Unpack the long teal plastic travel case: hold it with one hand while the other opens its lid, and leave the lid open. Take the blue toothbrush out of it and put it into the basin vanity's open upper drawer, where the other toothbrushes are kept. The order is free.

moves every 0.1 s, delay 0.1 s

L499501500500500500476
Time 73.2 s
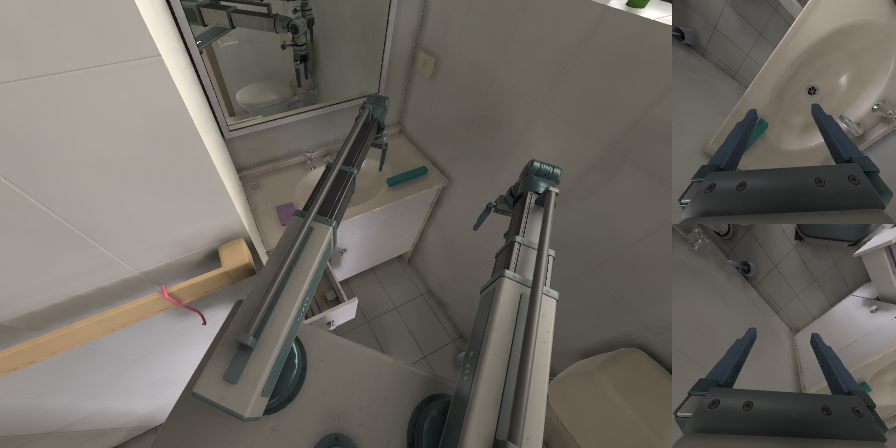C555 R621676366499600500406500534080e609613344 L531676443500600501406500535080e523613418

R497500504502500501500 L503500500501497498500
R494500511504501502500 L507500500502493495500
R490500519506501504500 L512500499503488492500
R487499526508501506500 L516498499504484489500
R484497531510502507500 L520497499504480486500
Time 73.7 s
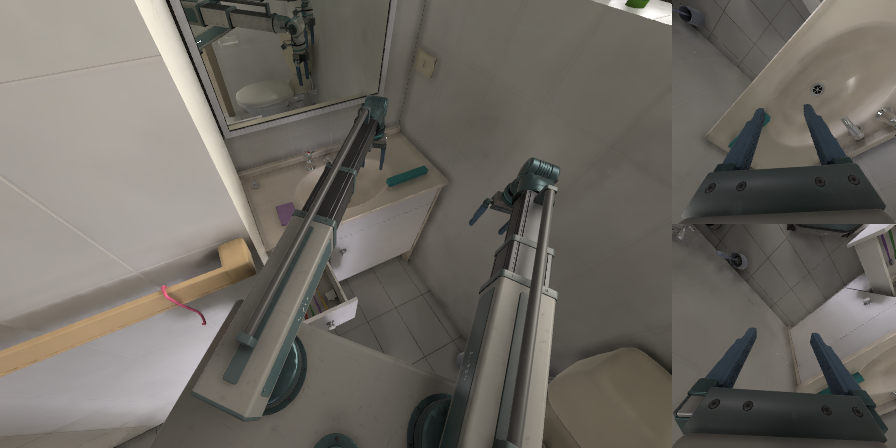C555 R619675372495600506407493535080e609613346 L535675443508600504403507522056e522613417

R482495535512503508500 L522494500503477484500
R481493536513503508500 L522492500502477483500
R480491537512503509500 L521490500501477483500
R480489537512503510500 L520488500500477482500
R482488536512504509500 L519486500499477482500
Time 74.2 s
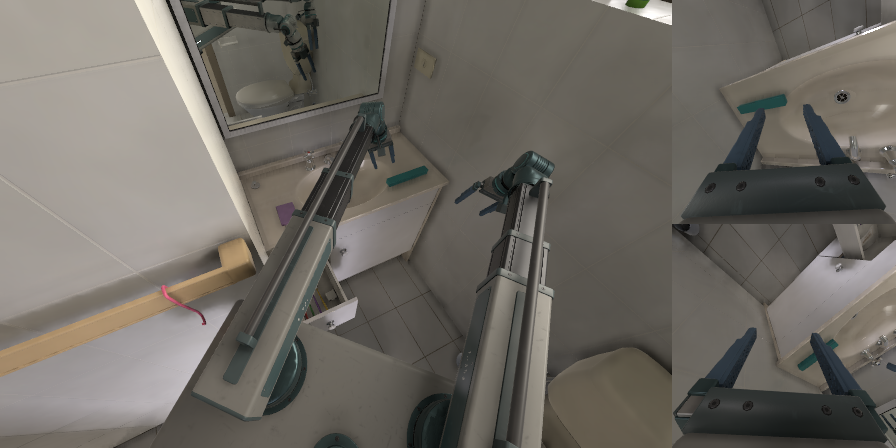C555 R609672391481594528411471536080e609613351 L547671443533593517408536482056e518613409

R482486535512504510500 L518485500498477481500
R482484534512504510500 L516484500497477481500
R483483534512505510500 L514483501496478481500
R483481534511505511500 L513481501495479480500
R483479534511505512500 L511480500494479480500
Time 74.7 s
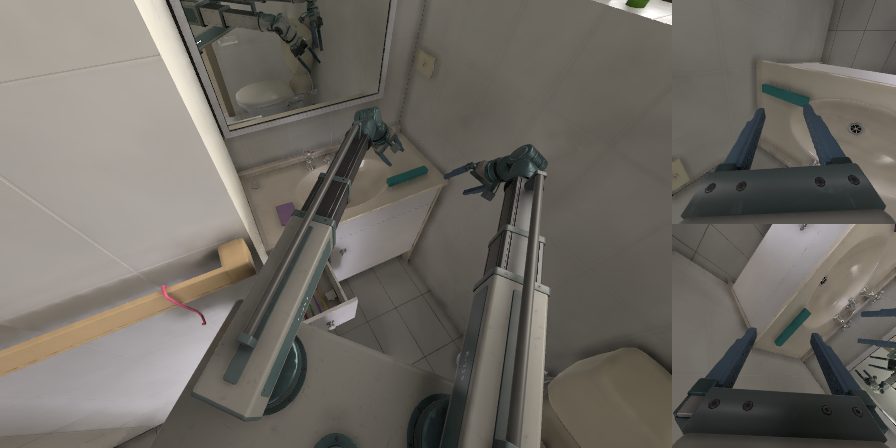C555 R600664410468581549422448534080e608613356 L556662443553579531441561447056e515613401

R485477533511505512500 L509480500494479480500
R486476532511506512500 L507479501493480480500
R487475531510506512500 L506478501493481480500
R488474530510506513500 L504478501492481479500
R490473529510506513500 L502478500491482479500
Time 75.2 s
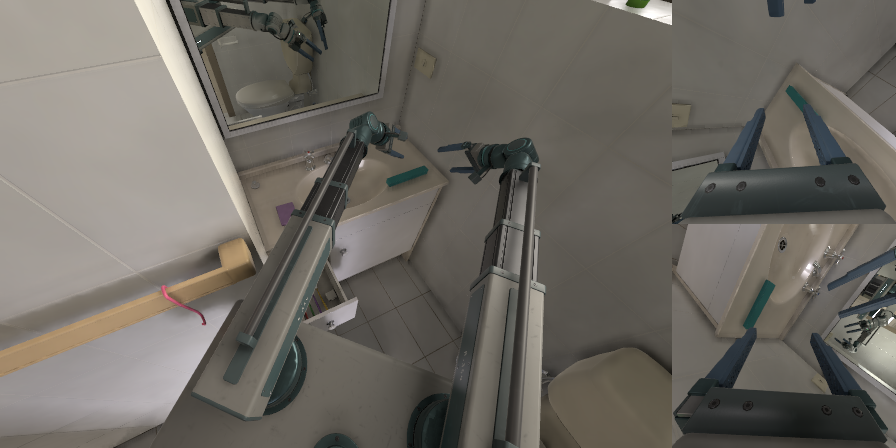C555 R592651427458561567439426529080e608613362 L560651443566561544490565425056e511613393

R491472528510506513500 L500478501491483479500
R492472527509507514500 L499478501491483478500
R494472525508507514500 L497478501490483478500
R496472524508507514500 L495478501490484478500
R498471524508507514500 L493478501490484477500
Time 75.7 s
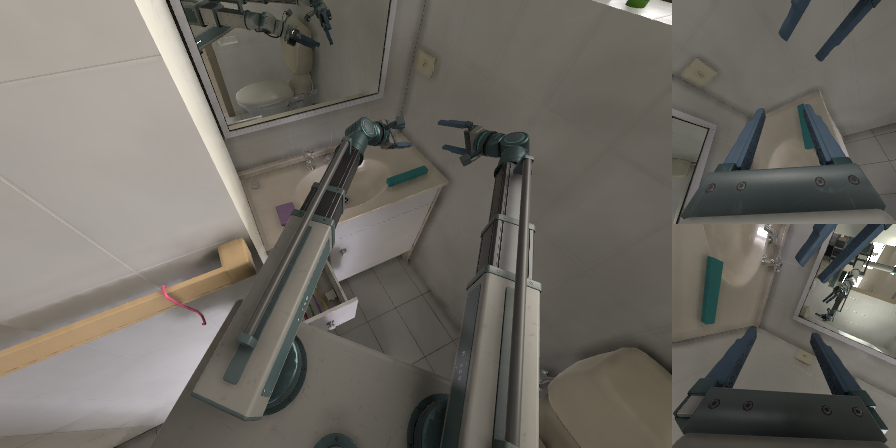C555 R588637442454538581464409522080e607613368 L560640444570542557539544419056e508613385

R499472523508507514500 L492479500490485477500
R500474520507506514500 L491481500490487479500
R501478517505505513500 L491484500491488481500
R501483513504504510500 L492487500493490485500
R501487509503503507500 L494491500495493489500
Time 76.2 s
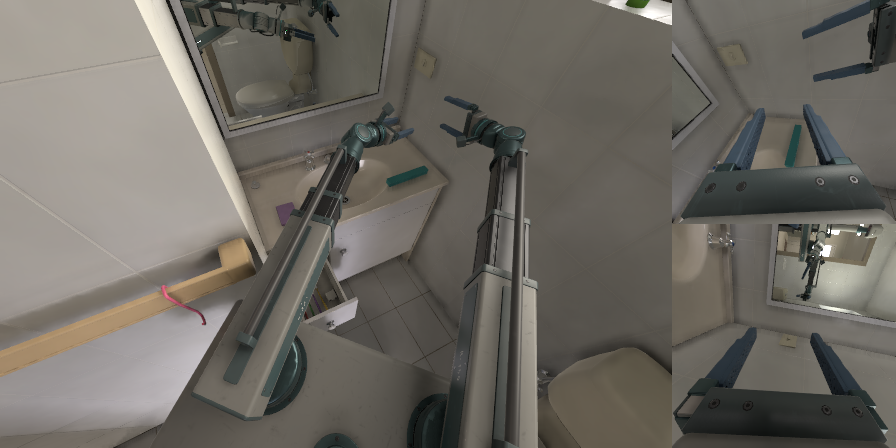C555 R589624453457517589490401514080e606613374 L556630444568527568569509428056e505613378

R501492505502502504500 L496494500497496493500
hold
R499499500
R499500499500500500500
hold
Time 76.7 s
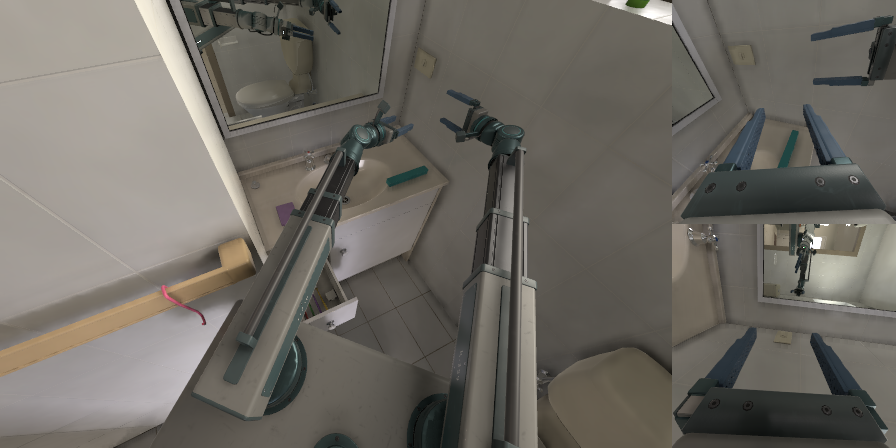C555 R589621455458512590495401511080e605613376 L554628444566523571573500432056e505613376

hold
hold
L499501500
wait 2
L499500499
R499501500 L499501499
R499504500e500503500 L499504500e499503501
R499508500e500508500 L499508500e500508501
R500513500e500512500 L499513500e500512501
R500516500e500516500 L500516500e500516500
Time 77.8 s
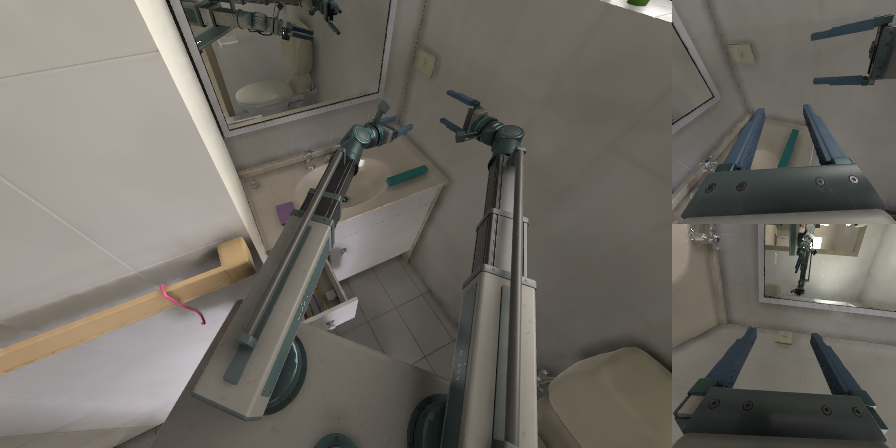C555 R589621455458512590495401511080e605613376 L554628444566524571573500432056e504613376

R500519500e500519500 L500520500e500519501
R499523500e499521500 L500523500e500521501
R499526500e499522500 L499526500e500522501
R499529500e499522500 L499529500e500522501
R500528499e500522500 L499528499e500522501
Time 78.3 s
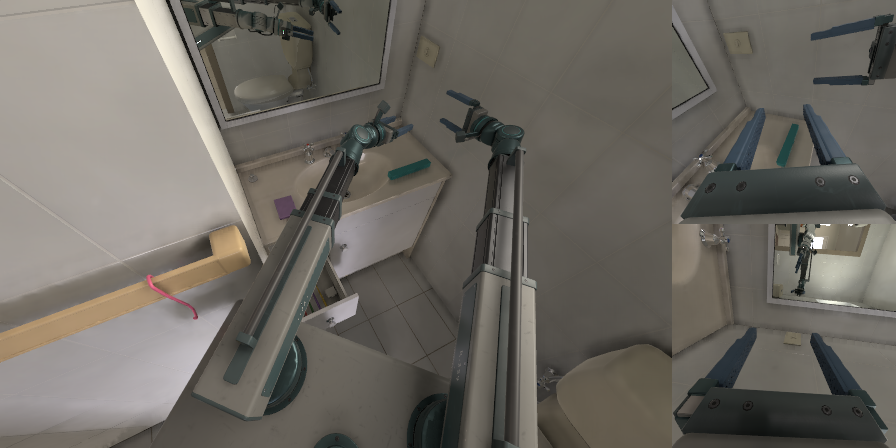C555 R589621455459513590495401512080e605613376 L554628444566524571573500432056e505613376

R499526499e500522500 L500526499e500522500
R499524500e500522500 L500524500e500522500
R499525500e500522500 L500526500e500522501
R500525500e500522500 L499526500e500522501
R500525500e500522500 L499525500e500522500
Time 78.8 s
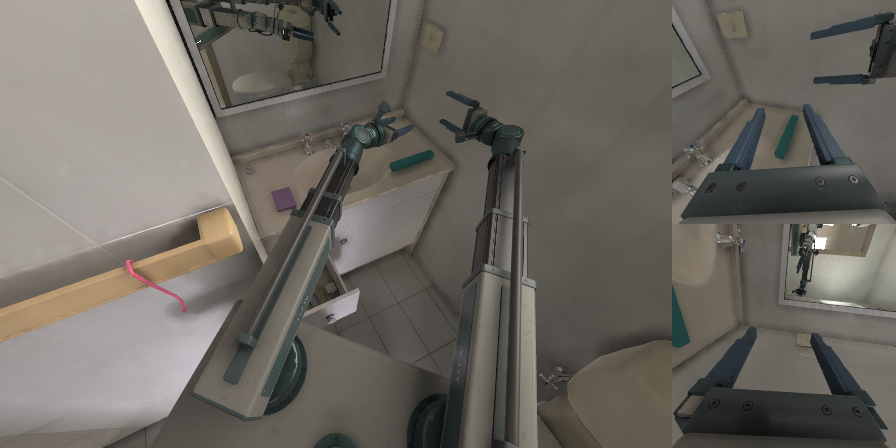C555 R589622455459514590494401513080e605613376 L554629444566525571573500432056e505613376

R500525500e500522500 L499525500e500522501
R499525500e500522500 L500525500e500522500
R499525499e499522500 L500525500e500522500
R499525500e499522500 L499525500e500522500
R500526500e500522500 L499526499e500522500
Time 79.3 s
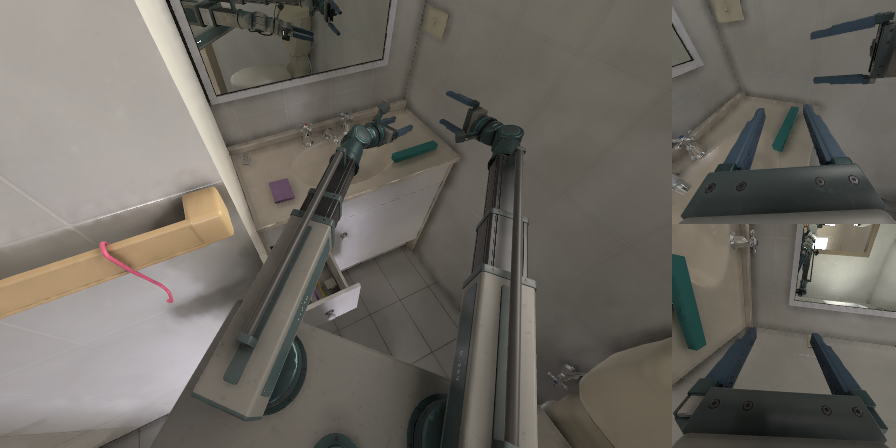C555 R589622455459514590494401513080e605613376 L554629444566525571573500432056e505613376

R500526500e500522500 L499526499e500522500
R500525499e500522500 L500526500e500522501
R499525500e500522500 L500526500e500522501
R499525500e500522500 L500525500e500522501
R499525500e500522500 L499524500e500522500
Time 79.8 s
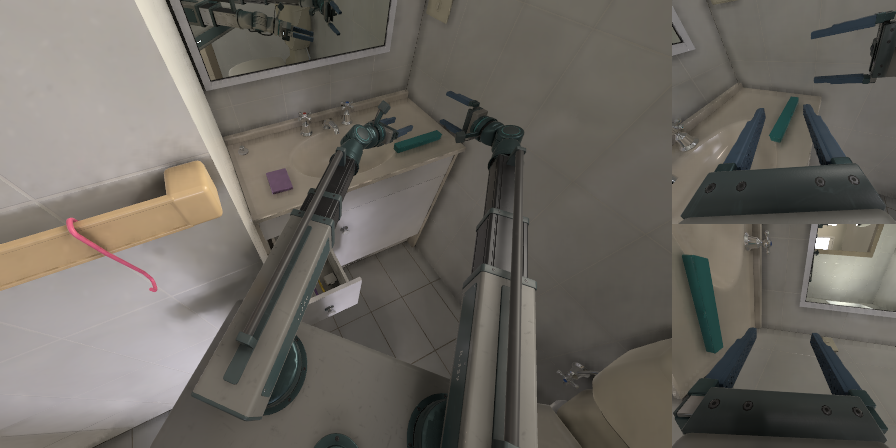C555 R589622455459514590494401513080e605613376 L554629444566525571573500432056e505613376

R500524500e500522500 L499524500e499522500
R500525500e500522500 L499525500e500522500
R500526499e500522500 L500526500e500522501
R499526499e500522500 L500526500e500522501
R499524500e500522500 L500525499e500522500
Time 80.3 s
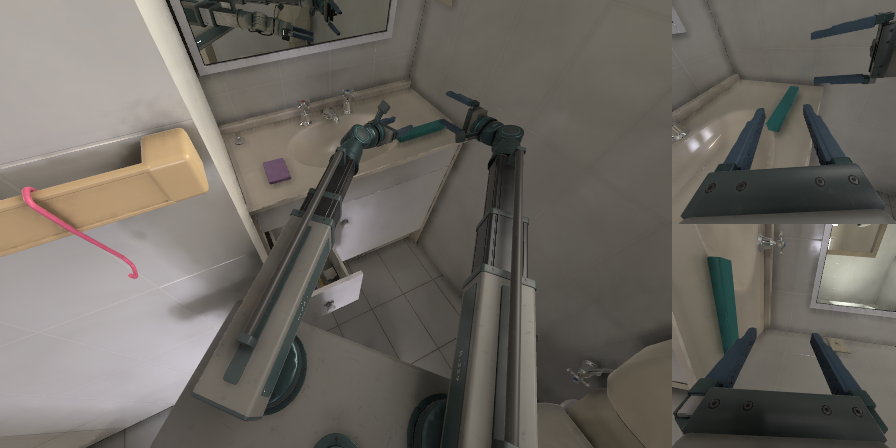C555 R589622455459514590494401513080e605613376 L554629444566525571573500432056e505613376

R500524500e500522500 L499524499e500522500
R500525500e500522500 L499525500e500522501
R500525500e500522500 L500525500e500522501
R499524500e499522500 L500524500e500522501
R499521500e499522499 L500521500e499522500
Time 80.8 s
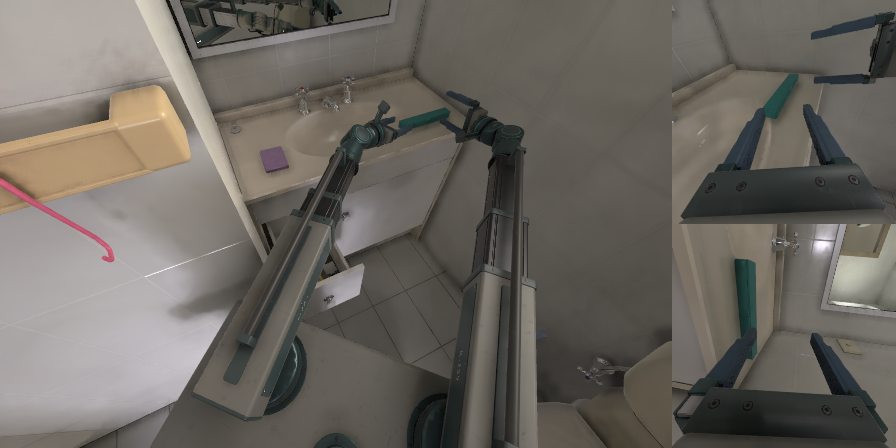C555 R589622455459514590494401513080e605613376 L554629444566525571573500432056e505613376

R499517500e500519499 L499517500e499519500
R500512500e500514499 L499513500e499514500
R500507499e500507499 L499507500e500507500
Re500503499 L500503500e500503500
hold
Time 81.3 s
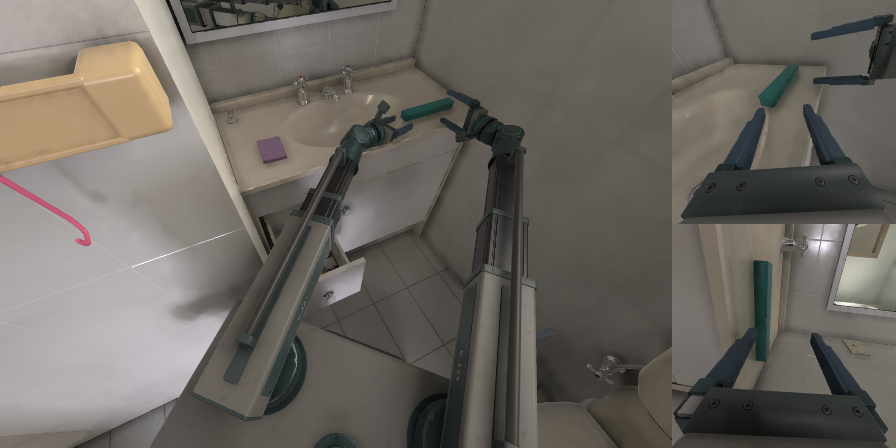C555 R589621455458512590495401511080e605613376 L554628444566524571573500432056e504613376

hold
R499501503 L500503506499505501500
R498502506 L500506514498510501500
R496503509499500499500 L499508522497514502500
R496503510 L499509525497516503500
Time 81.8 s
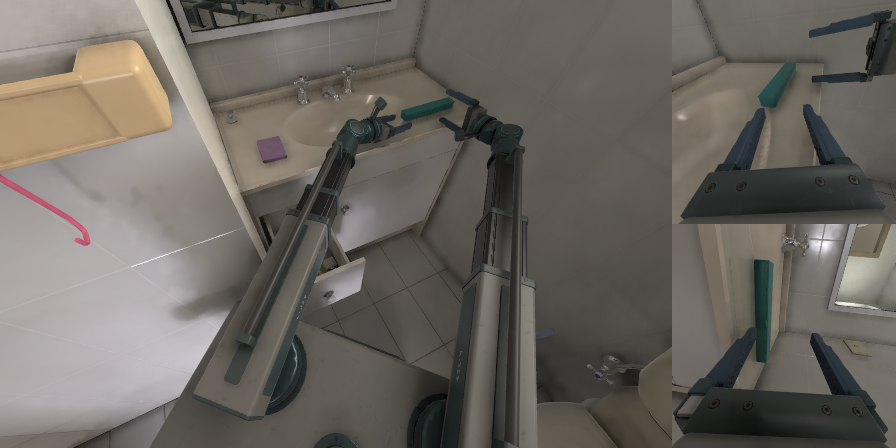C555 R589621457458513590495401512080e605613377 L554629448573526564566500425056e503613382

R495503511 L501510528498518504500
R496502511499500500500 L505510528498517504500
R496503511 L513508526498512503500
R496503511 L522506521498507502500
R496502511499500499500 L529504517
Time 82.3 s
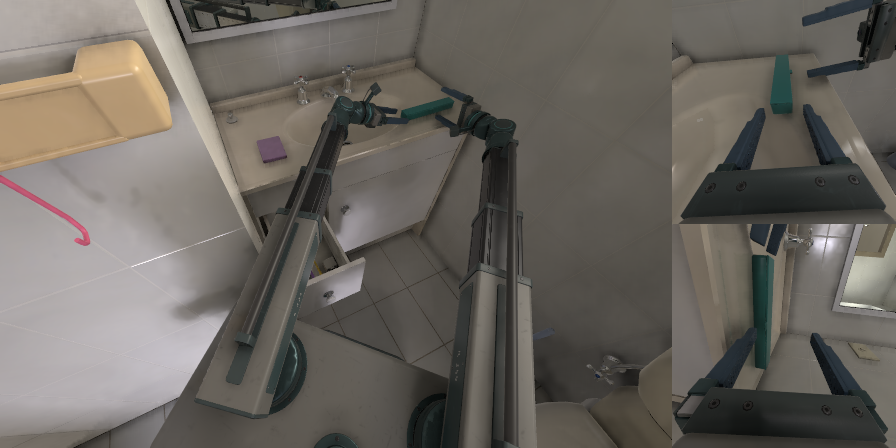C555 R587622463459515590494401514080e604613382 L558634462585533541544500410056e499613410

R496502510 L531503515
R497502508 L527501512
R497502507 L522501510500500500500
R498501505 L515501507
R498501503500499500500 L510501505
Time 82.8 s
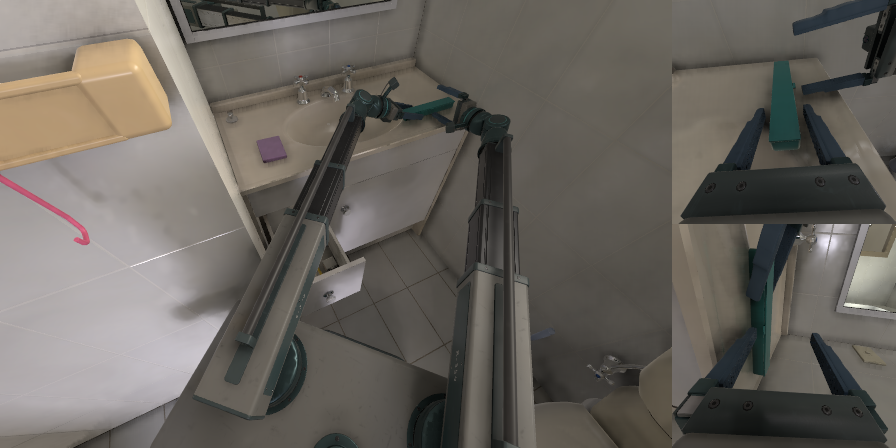C555 R585623467459516590493401514080e602613388 L572635469585534539542499409056e511613420

L505500502
R499500501500500500500
hold
hold
L499500500500500500460
L499500500500500500460
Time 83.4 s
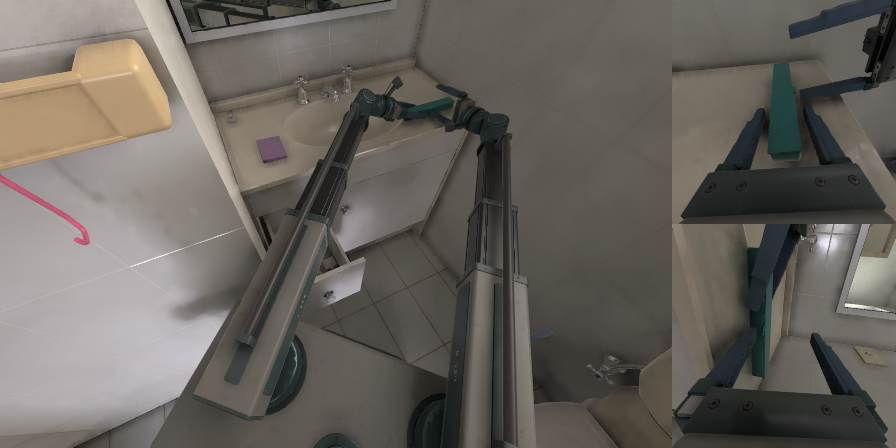C555 R585623468458516589493401515080e602613389 L574635470585534539542499409056e514613421

R500501499 L499501500500500500460
L500501500500500500460
L500500500500500500464
hold
hold
hold
R499500500
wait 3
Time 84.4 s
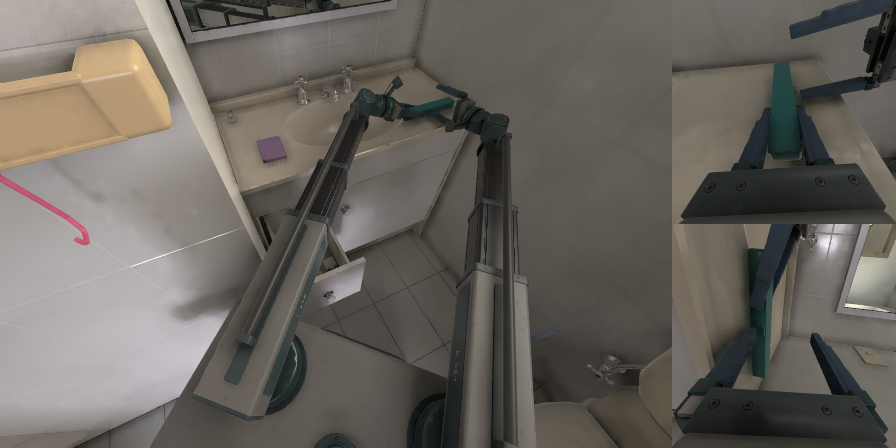C555 R585623468458516589493401515080e602613389 L574635470585534539542499409034e514613421

R499500501
R498500503
R497499505
R497499505 L499501500
R498499503
R499499502501500500500 L499502500500500501500
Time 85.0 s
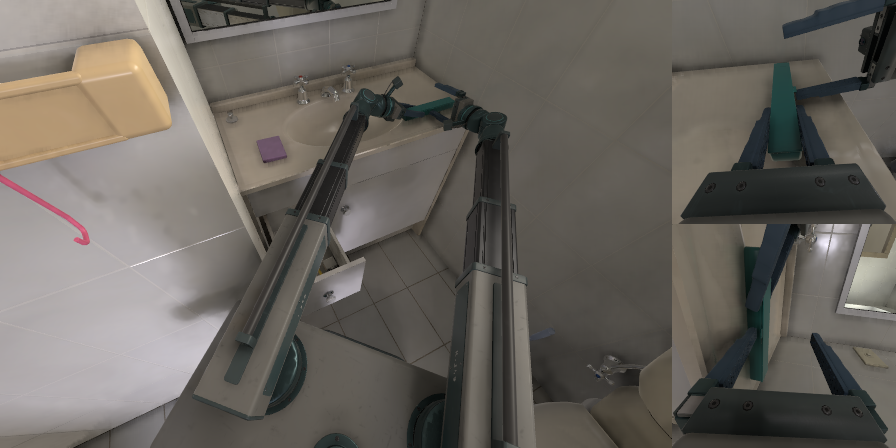C555 R584623470458516589493401514080e602613390 L574635470585534539542499409034e514613422

R500497500
R500496499502500501500 L500503499
R500496499
R500496500502500501500 L499504500499500502500
R500495500502500501500
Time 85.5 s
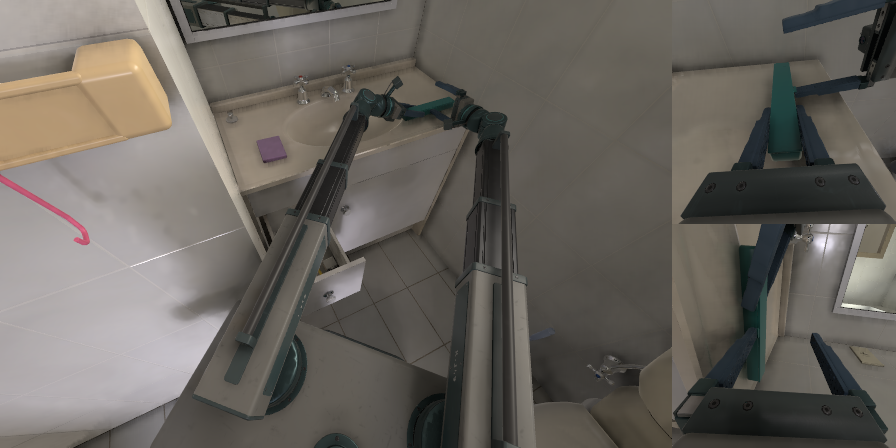C555 R584622470458514590494401512080e602613390 L574634470585534540542499409034e514613421

R500494499502500501500
R500494499503500501500 L500506499
R500493500
R500493500503500502500
R500493500 L499507499500500504500
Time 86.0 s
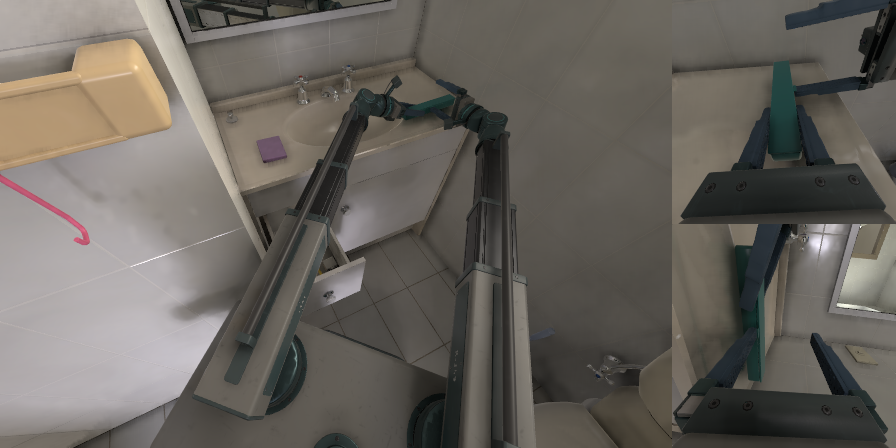C555 R584620470458511590495401509080e602613390 L574634471586533540543498410035e514613421

R500493500503500502500 L499506499
R500496501 L500502500501500501500
R499499501 L500500500
R499500501501500500500
hold
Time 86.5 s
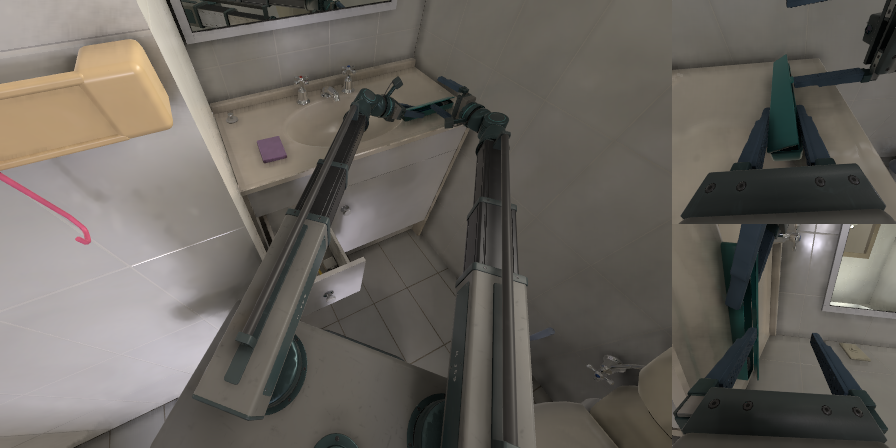C555 R584617470458507590497400506080e602613391 L574635471585535540543499410036e514613422

hold
L500502501500500500500
hold
hold
hold
L500502501500500500512
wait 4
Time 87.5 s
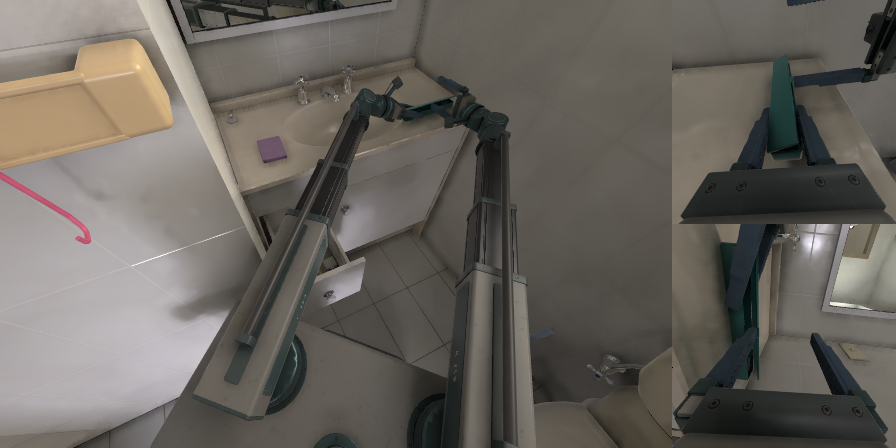C555 R584617470458507590497400506080e602613391 L574635471585536540543499410042e514613422

hold
R499500500
hold
hold
L500500500
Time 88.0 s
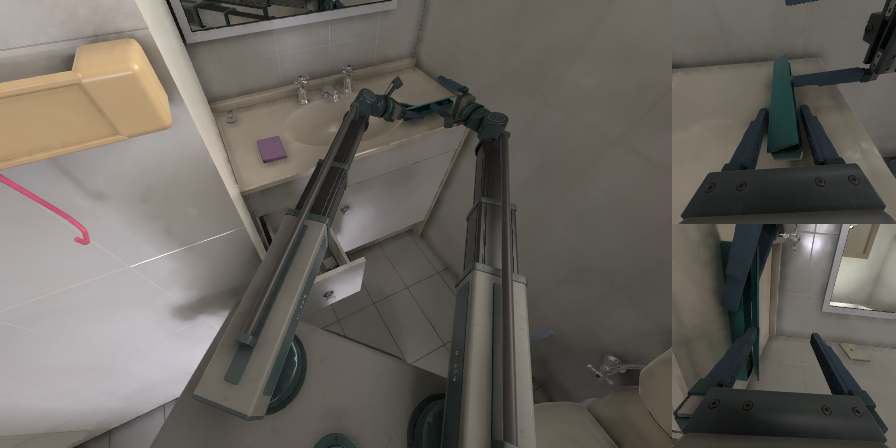C555 R584617470458506590497400506080e602613390 L574635471585535540543499410047e514613421

hold
L496500497501501500500
L491499494
L485499492501501500500
L480499490501501500500
L478500489
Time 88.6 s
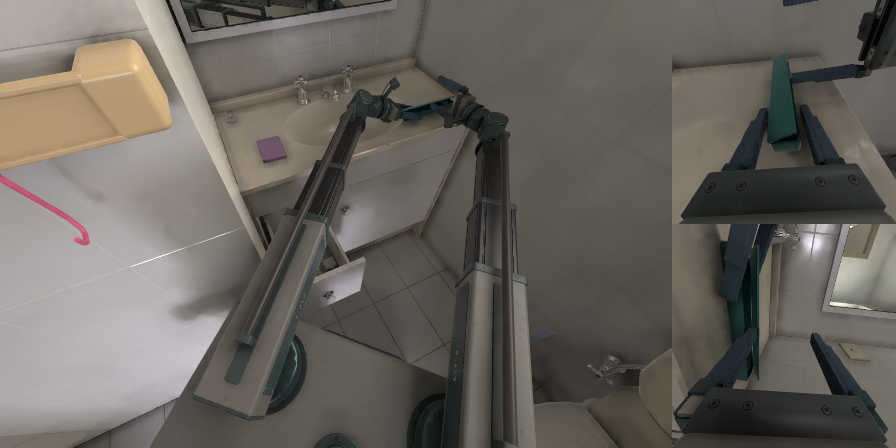C555 R584617470458506590497400506080e602613390 L571635469585535539542500409048e511613420

L477501489501500501500
L481502491
L486502493
L492501496
L497501499
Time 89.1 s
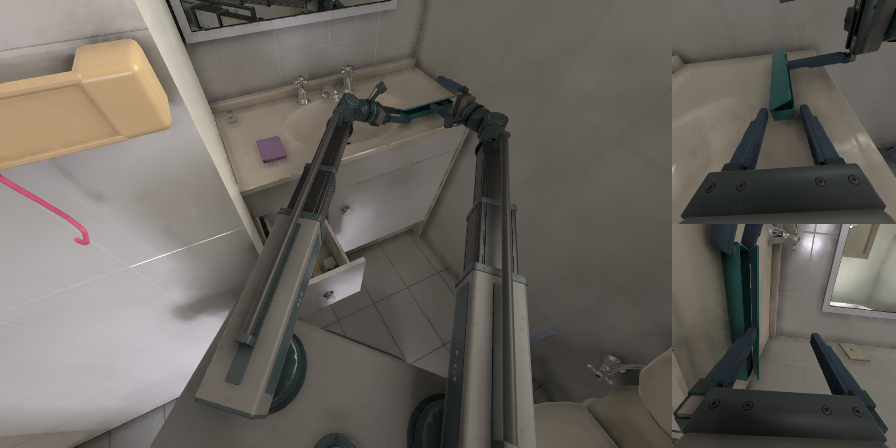C555 R584617470458506590497400506080e602613390 L561635464585535540542501409048e502613414

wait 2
L499501500500500500500
hold
L500500500500500500460
L500500499500500500460
L500500499500500500460
L499500500500500500460
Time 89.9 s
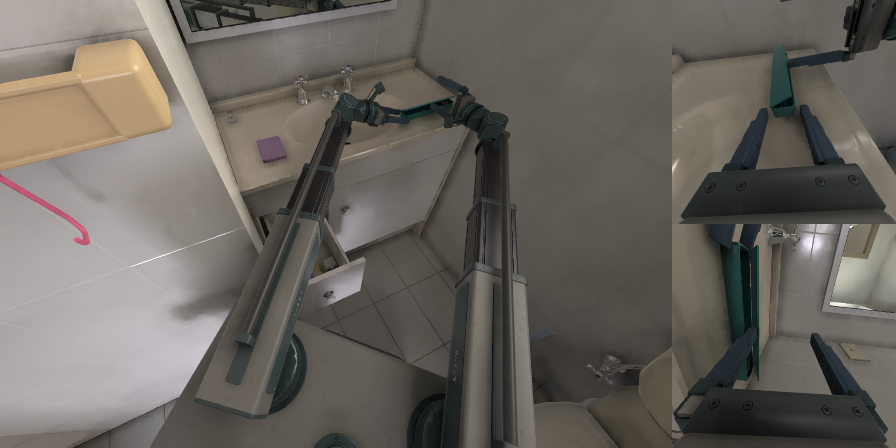C555 R584617470458506590497400506080e602613390 L560635464585535539542501409041e501613414

hold
hold
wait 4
R498499504
R496497509501500501500
R495495511502500501500
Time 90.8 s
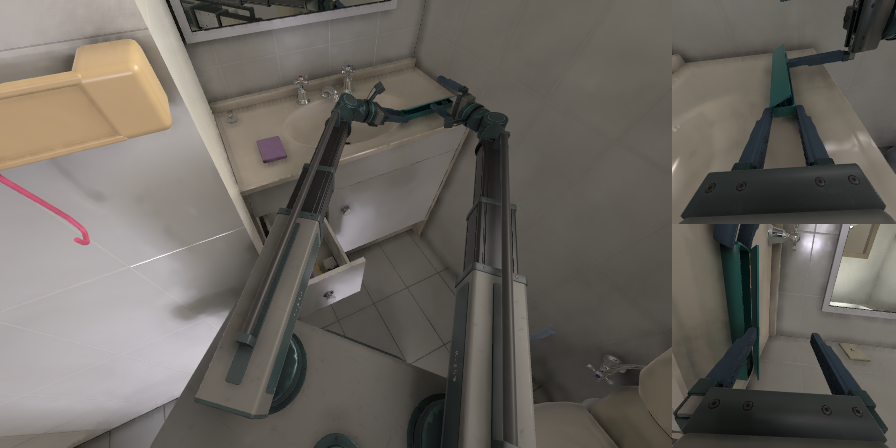C555 R583617471458506590497400505080e602613391 L560635464585536539542501409034e501613414

R494494511502500501500
R494495511502500501500
R494496512502500501500
R495498510
R495499508
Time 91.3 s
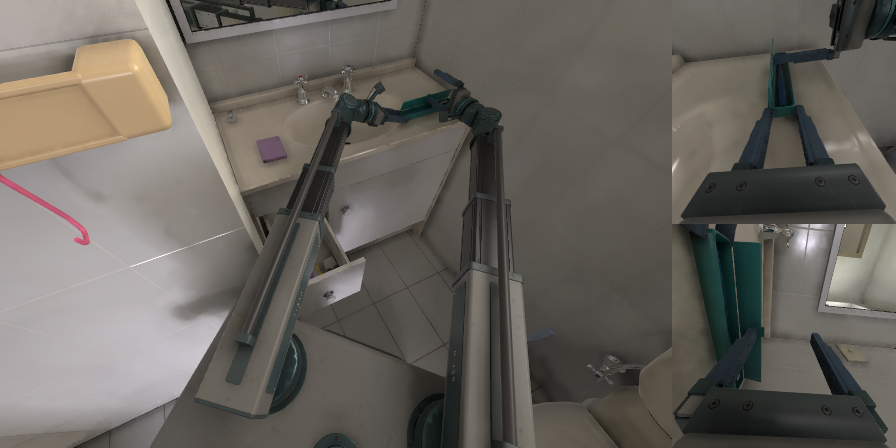C555 R581615477457502590499400502080e600613397 L560635464585535539542501409034e501613414

R496500506
hold
R503499493
R508498482
R514499470 L500500499
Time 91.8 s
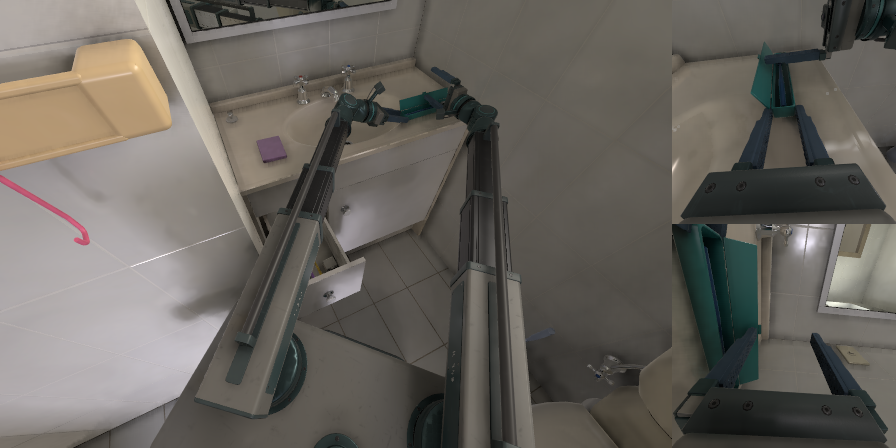C555 R580614479457502590499400501080e599613398 L560635464585535539542501409034e501613414

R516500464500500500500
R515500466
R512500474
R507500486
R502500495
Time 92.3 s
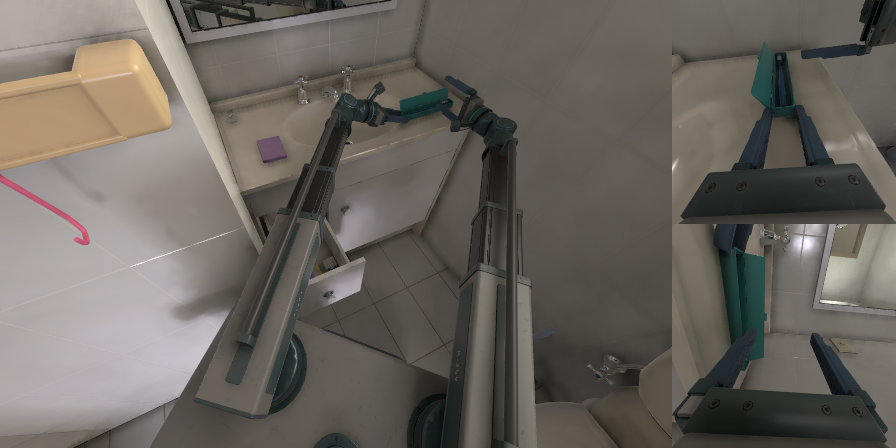C555 R587614463458501591500400501080e605613383 L560635463585535539542501409034e501613414

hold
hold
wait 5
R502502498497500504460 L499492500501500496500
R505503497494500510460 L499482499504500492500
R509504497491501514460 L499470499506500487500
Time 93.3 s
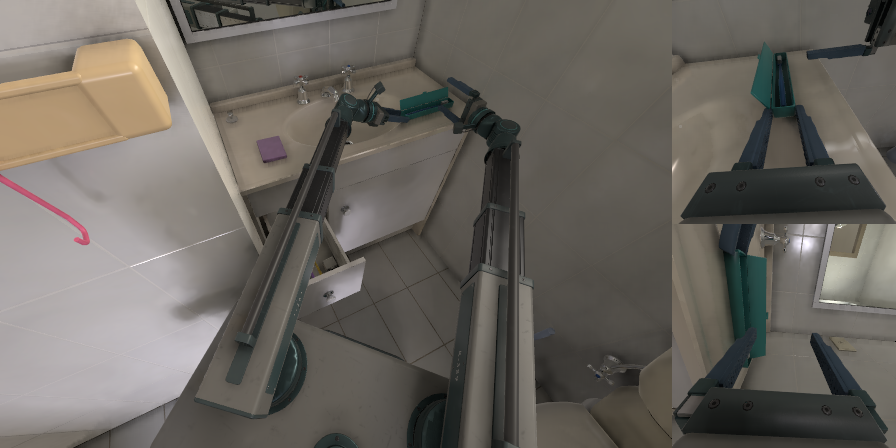C555 R588614461457501590502400503080e605613382 L560634463585534540542501409034e501613414

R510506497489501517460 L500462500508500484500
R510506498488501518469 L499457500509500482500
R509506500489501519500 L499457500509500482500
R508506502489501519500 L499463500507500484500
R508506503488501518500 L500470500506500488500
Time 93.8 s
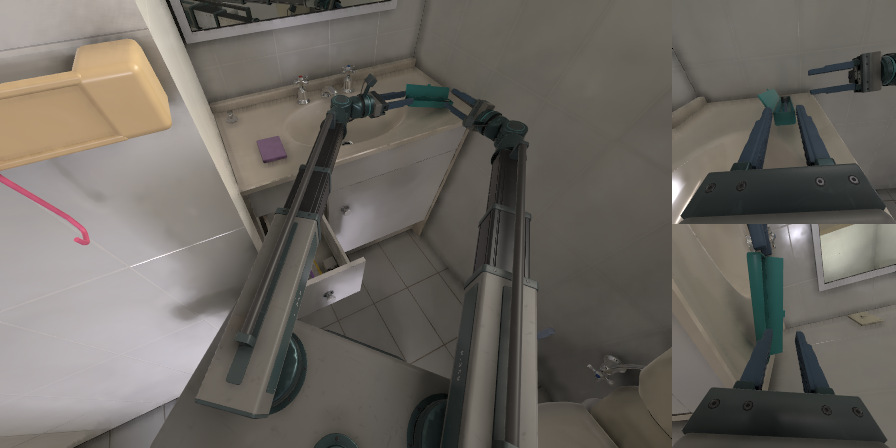C555 R593617460458506590532408521033e610613381 L560615463591504542542502409035e498613412

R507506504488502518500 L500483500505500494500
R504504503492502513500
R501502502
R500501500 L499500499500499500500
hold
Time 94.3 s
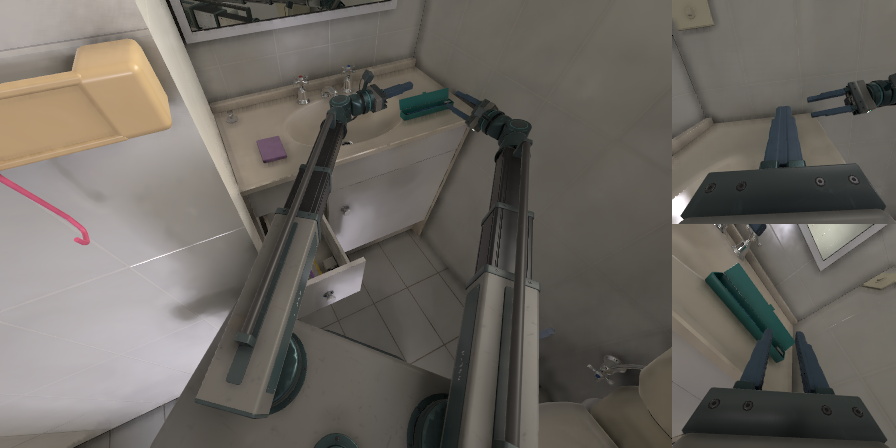C555 R596619462458509590555423533033e612613383 L560607463590491542542503409000e498613412

L500500499500500500500
L500500500
hold
L497506499499500502540
L492515497497500506540
L488525496494501510540
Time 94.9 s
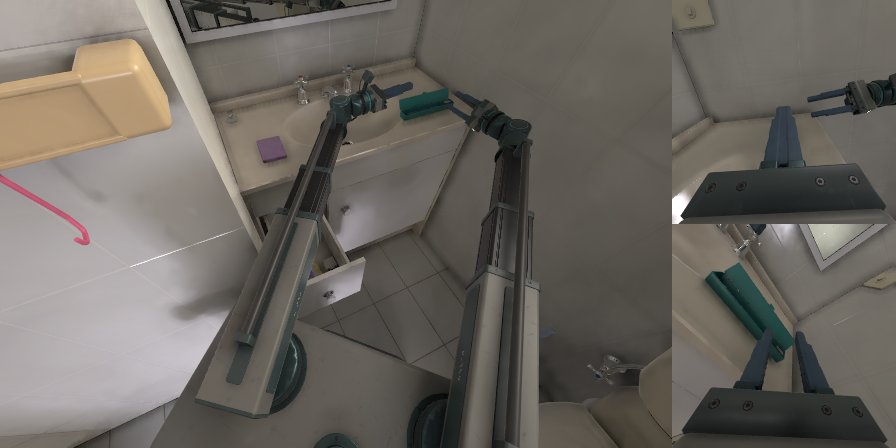C555 R596619462458509590555423533033e612613383 L559608463590492543543503410000e498613412

L485534496492501513540
L487539497492501516540
L492540497491501516540
L496537499492500515527
L498530499493500512500
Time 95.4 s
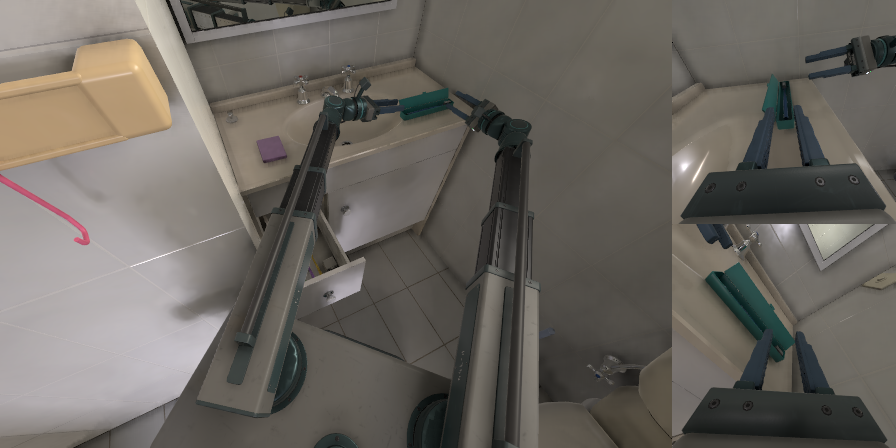C555 R596619462458509590555423533033e612613383 L553625461589519540541501409035e493613411

L499520499496500508500
L499510500498500504500
hold
L500501500
hold
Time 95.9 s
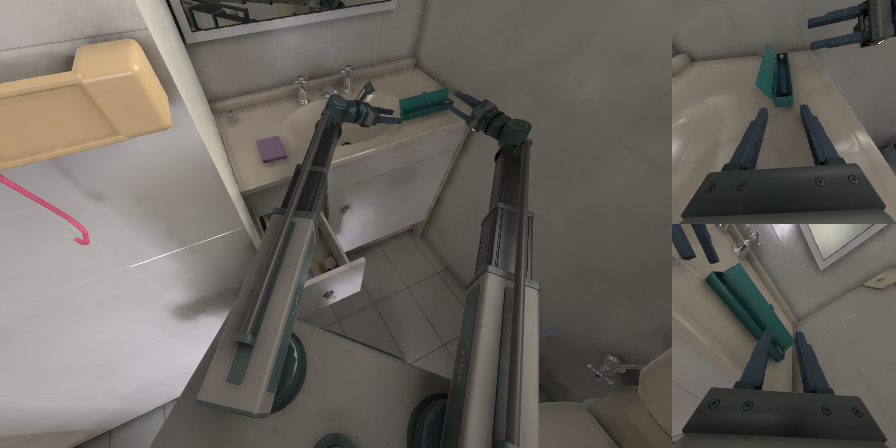C555 R596619462458509590555423533033e612613383 L553634461586533539541500409048e494613412

hold
L504502502500501501500
L509504504
L512504506499501502500
L513504506
L511503506
L508502504500500501500
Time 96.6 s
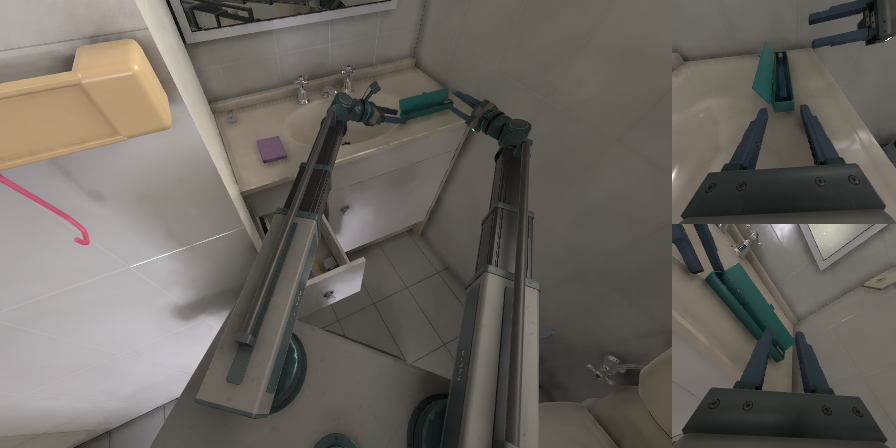C555 R596619462458509590555423533033e612613383 L558635464586536537540500408048e499613416

L504501502
hold
hold
R500501500 L505501501500499500500
L506501501
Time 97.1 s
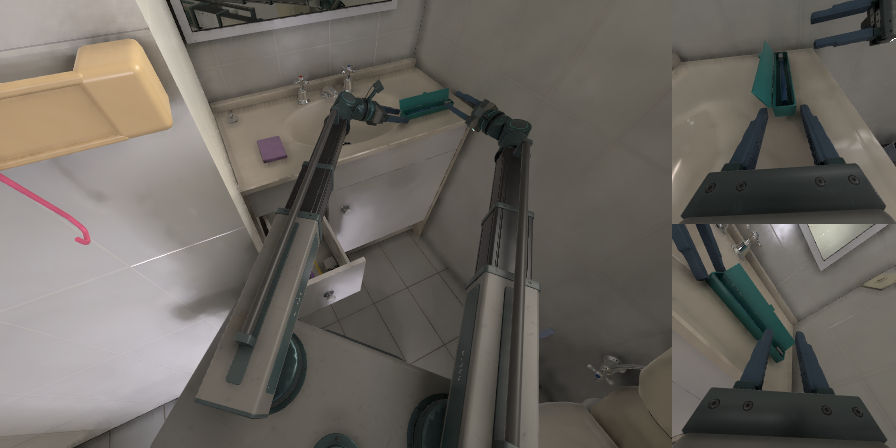C555 R596619462458509590555423533033e612613383 L559635465586536537540500408048e501613417

L505501501
hold
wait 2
L501501500501500500460
L501501500501500500460
L501501500500499500460
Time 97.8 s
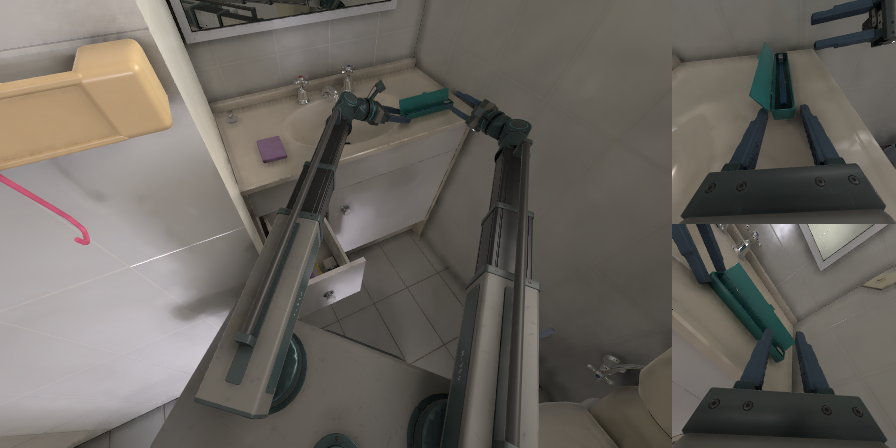C555 R596619462458509590555423533033e612613383 L561635465586536537540500408048e502613417

hold
L500501502501500500462
R500501500
hold
L499501500500499500500
